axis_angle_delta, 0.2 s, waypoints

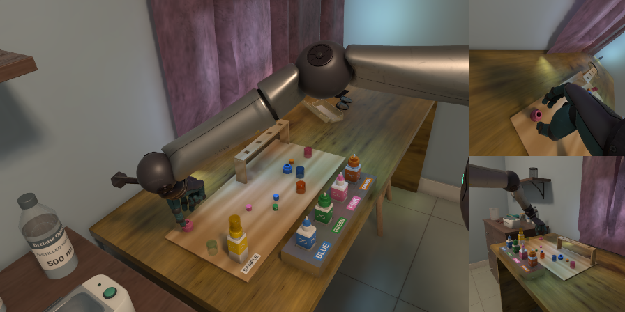R 685 218 59, -1 -1 -100, 47 -88 1, 37, tips 15 21 124, 24 73 125, 6 73 126, -10 40 66, -21 39 60. Base. Camera 157 647 635, 54 -65 -54, -81 -59 -9

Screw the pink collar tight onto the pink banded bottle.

position: 0.3 0.2 -0.1; rotation: 0.24 -0.13 0.96 1.6; gripper: 3.8; thumb: 0.0 0.0 0.0; middle: 0.0 0.0 0.0; ring: 0.0 0.0 0.0; little: 0.0 0.0 0.0
base: 0.0 0.0 0.0
